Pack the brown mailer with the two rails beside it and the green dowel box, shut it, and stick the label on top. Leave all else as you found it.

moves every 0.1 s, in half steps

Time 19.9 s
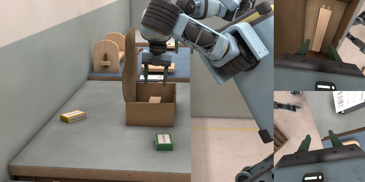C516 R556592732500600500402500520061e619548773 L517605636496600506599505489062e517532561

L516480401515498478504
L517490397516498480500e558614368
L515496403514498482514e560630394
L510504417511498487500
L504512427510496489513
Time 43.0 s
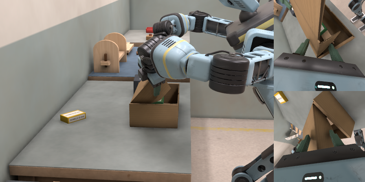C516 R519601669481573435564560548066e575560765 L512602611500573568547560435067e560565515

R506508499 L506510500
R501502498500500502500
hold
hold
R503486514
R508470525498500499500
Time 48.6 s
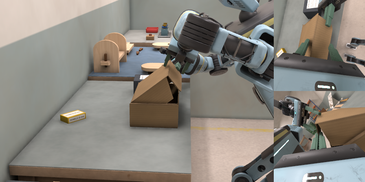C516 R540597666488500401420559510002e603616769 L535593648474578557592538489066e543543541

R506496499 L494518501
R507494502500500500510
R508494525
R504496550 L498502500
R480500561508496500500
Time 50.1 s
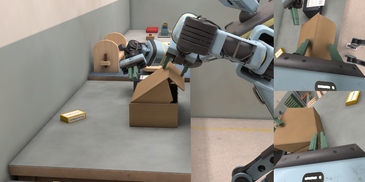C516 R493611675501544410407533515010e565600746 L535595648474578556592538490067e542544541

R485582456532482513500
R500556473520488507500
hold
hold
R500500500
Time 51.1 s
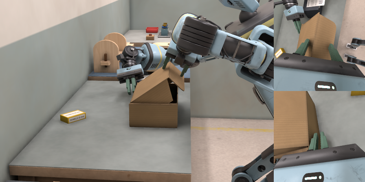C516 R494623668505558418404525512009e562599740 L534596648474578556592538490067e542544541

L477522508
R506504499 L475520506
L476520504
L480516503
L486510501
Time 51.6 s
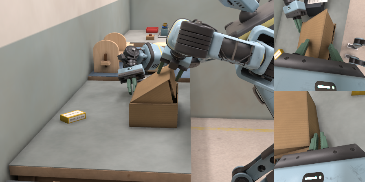C516 R494623669505557418404525512009e563600741 L529601649475579556592537490067e540547543

L492504502
hold
hold
L500514500
L504526501500498502503
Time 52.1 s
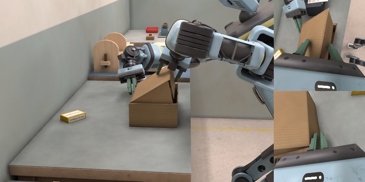C516 R494623669505557418404525512009e563600741 L529601650475579556592537490067e540547543

L510532500
L516534498500500500515e492522502
L520530497e493524504
L522524499500500498508
L522526499
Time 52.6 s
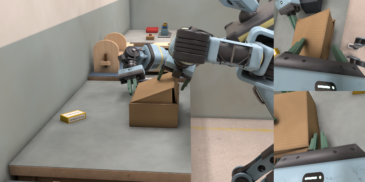C516 R495623668505557418404525511010e563600741 L533609649473578557592538490092e538552543

L518534498
L512540499
L510542500
L506536500
L504528499
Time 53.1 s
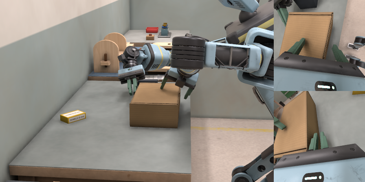C516 R495623668505557418404525511010e563600741 L536618649474578556592538490093e536557545

L502516500
hold
hold
R484472510 L502498500
R473442517 L502484500e502490501
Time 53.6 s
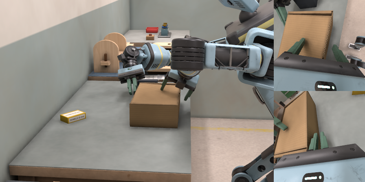C516 R494623669506558418404525511010e562598741 L536619649473578557592539490093e536558545

R481416513 L502458500e508476498
R493410504 L500440500
R500426500 L502448500
R500448500 L500464500
R500478500 L498484500
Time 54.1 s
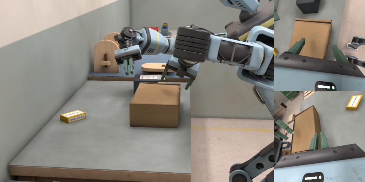C516 R491601671505557418404525511010e559588740 L537607649474579556592537490093e539550543

hold
L500500500
hold
B499500499
B490500490
B476501476
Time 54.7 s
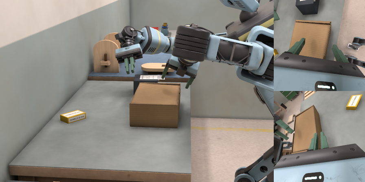C516 R493601673504557418404526513010e561587741 L538607651476579557592537488093e539549544

B464501464
B460501462
B468501470
B485501486
L492504500500500500500
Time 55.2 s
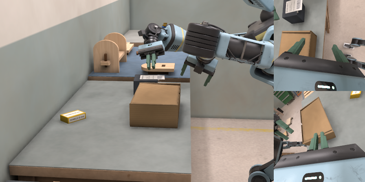C516 R514599684495557418406525523010e589587745 L556606657481578559590538479093e545549552

hold
hold
hold
hold
hold
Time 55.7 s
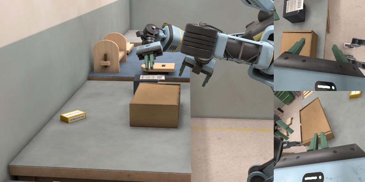C516 R512600684496557418406525522010e587587745 L555607657481578559590538479093e545549552

hold
hold
R517504496490522492500 L460490487498498492500
R533508494480544484500 L417482473496494484460e520500456
R540510496476554485500 L400478469495492481460e517506461
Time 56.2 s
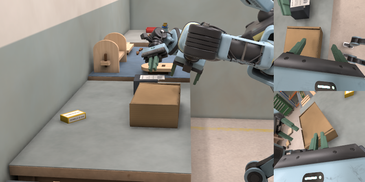C516 R517601683481550416415534539010e594593752 L543604653485581557593530481080e547549547

R539506499477558489504 L400478471495492479460e509510477
R537508501475558492500 L398478470494492477460e502510491
R536508503470554495506 L397478468494492475460e495514503
R535504508462550495500 L397478468492492475460
R534504514455544493505 L402480469492492477471
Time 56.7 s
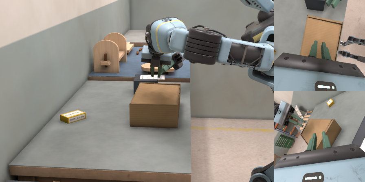C516 R526603684442530424445554564024e618603768 L515598644501586551599507487008e547552546

R533504523450538488500 L437486481
R531506532446534483505 L478496493499498496500
R529510542445532479500
R525514551448532474500
R521518561452532467500
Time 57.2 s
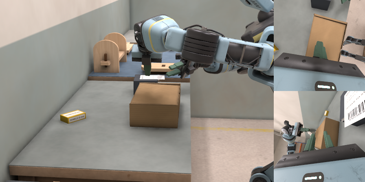C516 R535606696422509438478588541029e639615771 L510597643503586550599503489000e546552548

R519522569455534462500
R517526576459538461500
R514530579463540458500e555548464
R507532577467542457500e532540465
R499532568469540460500
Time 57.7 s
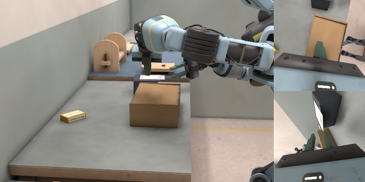C516 R539614716409523464522597507029e655628762 L510597643503586550599503489000e546552548

R497522544481526474500
R498508515493510489500
hold
hold
hold
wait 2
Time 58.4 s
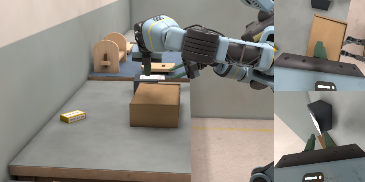C516 R538615720409529470530595499029e655631759 L510597643503586550599503489000e546552548

R498502499
hold
R500500500
hold
hold
R489504499
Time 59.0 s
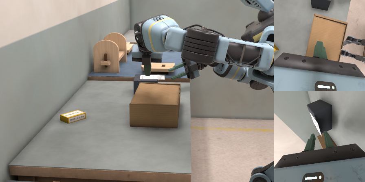C516 R538616720409529470530595499029e655632759 L510597643503586550599503489000e546552548

R476508496
R467510492
R462510489500502500500
R467506490
R477502491500500500495
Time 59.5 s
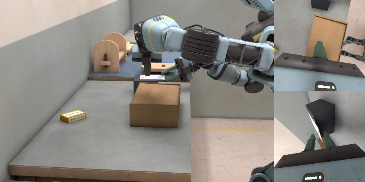C516 R529618717409528471530595498029e647635755 L510597642503586550599503489000e546552548

R487494497
R496490501e493494506
Re498494507
R500498500
hold
R500500500500500500476
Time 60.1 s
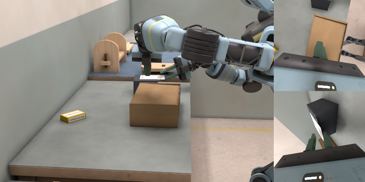C516 R528617717409528471530595498024e645634755 L510597643503586550599503489000e546552548

R500500500
hold
hold
hold
hold
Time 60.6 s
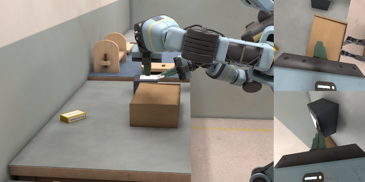C516 R528616717409528471530595498000e644634755 L510597642503586550599503489000e546552548

R500494500
R498484499
R496470499
R494458500
R494448500e470480512
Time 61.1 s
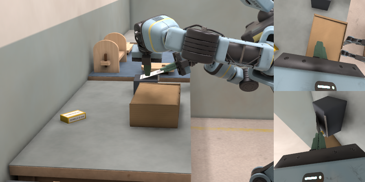C516 R527609717409528471530595498000e641633756 L510597642503586550599503489000e546552548

R492440502e467476515
R494446501e468478510
R496460499
R498478500
R500492500
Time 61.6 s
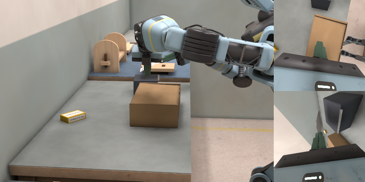C516 R526598717409528471530595498000e634628758 L510597642503586550599503489000e546552548

R500498500
hold
hold
R498500490500494500500 L502500500500494500500
R497500478502486500500 L506500499500488500500
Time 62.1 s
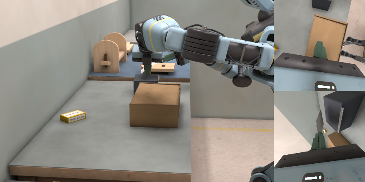C516 R525598716410528468530595499000e633628758 L510597642502586550600503492000e546552548

R494498460502474500500 L508500498500482500500
R492500444502462500500 L510500498500478500500
R492500434501456498500 L509500496502476500500
R493498430501452498500 L509500496502474501500
R492496428501452498500 L509500496500474502500
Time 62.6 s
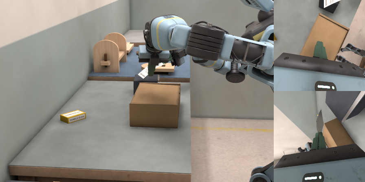C516 R523598699429531437529595513000e625622759 L513597642490586550599503514000e548549544

R493498430501452498500 L511500495500476500500e507498488
R493498430500450498500 L512500497502476500500e508494490
R495498429500452500500 L509502496502476500500e507490494
R495498431502452500500 L509500496500476500500
R496498433503452497500 L511500495500476500500
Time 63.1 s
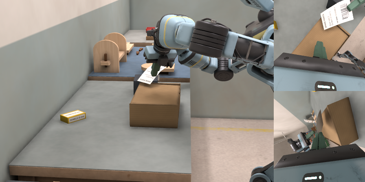C516 R521597680465532412522594526000e607617750 L516597641479586547593503536000e551546542

R496496435501452498500 L511500495500476500500
R496498435502452500500 L511500495502476500500
R497498437502452500500 L511502495502476500500
R497500439502454500500 L509504496500478500500
R496504443501456498500 L508510498500484500500
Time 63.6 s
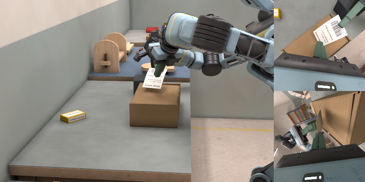C516 R520597664504533406511594533000e588606733 L518598639470585542584503555000e552543542

R497512453501462498500 L504518499500490500500
R498532476502476500500 L501526498
R499550496 L502528500
R500550508 L500526502e494518500
R499542513500500500500 L500524502
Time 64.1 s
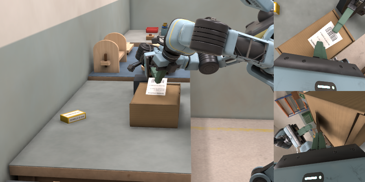C516 R520607659523534409505593535000e582601722 L519605639468585541581503558000e551545542

R499534513 L500514500
R502526508
R501516506 L500500500
hold
hold
